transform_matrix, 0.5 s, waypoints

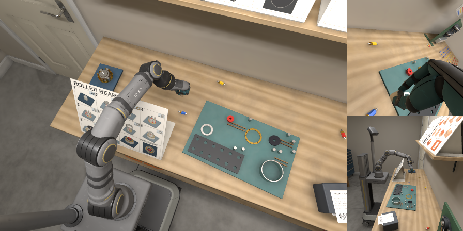R 560 -106 1046, 0 0 -100, 33 -94 0, 3, tips 13 28 105, 13 50 106, 6 37 55. Base. Camera 165 -263 1871, 32 18 -93, 35 -93 -5
matrix: 0.944 0.330 -0.004 0.560 0.330 -0.944 0.001 -0.106 -0.003 -0.002 -1.000 1.046; gripper: 0.003; thumb: 0.013 0.028 0.105; index: 0.013 0.050 0.106; middle: 0.006 0.037 0.055
base: 0.000 0.000 0.000

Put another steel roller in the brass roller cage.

matrix: 0.944 0.329 -0.004 0.560 0.329 -0.944 -0.001 -0.105 -0.004 0.000 -1.000 1.047; gripper: 0.000; thumb: 0.014 0.036 0.103; index: 0.014 0.043 0.103; middle: 0.006 0.037 0.054
base: 0.001 0.136 0.000
